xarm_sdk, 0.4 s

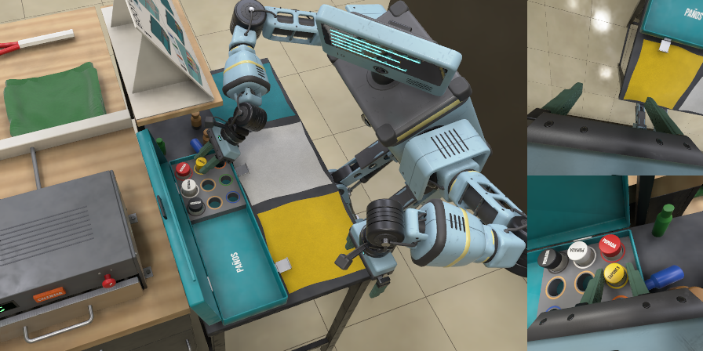R 632 -68 51, 70 1 -71, 2 -100 0, 39. L 406 439 229, 0 0 -100, 0 -100 0, 110. Base. Camera 819 783 1278, -23 -51 -83, -94 35 5
right.set_servo_cartesian([631.9, -68.3, 51.2, 179.7, -44.8, 1.6])
right.set_gripper_position(300)
left.set_servo_cartesian([406.5, 439.3, 228.9, -180.0, 0.0, 0.0])
left.set_gripper_position(850)
base.move(0.0, 0.0, 0.0)

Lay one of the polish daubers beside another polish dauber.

right.set_servo_cartesian([602.5, -72.8, 88.5, 179.7, -44.8, 1.6])
right.set_gripper_position(323)
left.set_servo_cartesian([406.3, 439.3, 228.9, -180.0, 0.0, 0.0])
base.move(0.0, -0.1, 0.0)
